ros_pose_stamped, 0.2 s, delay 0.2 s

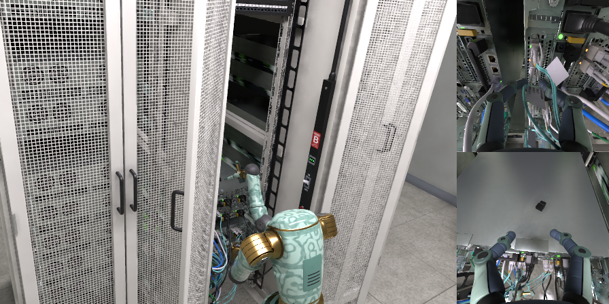R 652 -71 378, 80 11 -59, 14 -99 0, 40, tips 0 -26 97, 0 25 97. L 591 2 73, 99 16 -1, -1 0 -100, 12, tips 0 12 96, 0 -10 96. Camera -748 930 1283, 75 -52 -41, -54 -84 9
right_pose: {position: {x: 0.6522, y: -0.0707, z: 0.3777}, orientation: {x: -0.888, y: -0.061, z: -0.454, w: 0.030}}
right_gripper: {position: 0.0403}
right_thumb: {thumb_x: 0.0000, thumb_y: -0.0261, thumb_z: 0.0969}
right_index: {index_x: 0.0000, index_y: 0.0251, index_z: 0.0966}
left_pose: {position: {x: 0.5910, y: 0.0021, z: 0.0735}, orientation: {x: -0.541, y: 0.462, z: -0.456, w: 0.534}}
left_gripper: {position: 0.0120}
left_thumb: {thumb_x: 0.0000, thumb_y: 0.0124, thumb_z: 0.0957}
left_index: {index_x: 0.0000, index_y: -0.0105, index_z: 0.0957}

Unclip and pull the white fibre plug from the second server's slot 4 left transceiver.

right_pose: {position: {x: 0.6520, y: -0.0709, z: 0.3778}, orientation: {x: -0.888, y: -0.060, z: -0.454, w: 0.030}}
right_index: {index_x: 0.0000, index_y: 0.0251, index_z: 0.0967}
left_pose: {position: {x: 0.5910, y: 0.0022, z: 0.0732}, orientation: {x: -0.541, y: 0.462, z: -0.456, w: 0.534}}
left_gripper: {position: 0.0035}
left_thumb: {thumb_x: 0.0000, thumb_y: 0.0077, thumb_z: 0.0966}
left_index: {index_x: 0.0000, index_y: -0.0075, index_z: 0.0967}
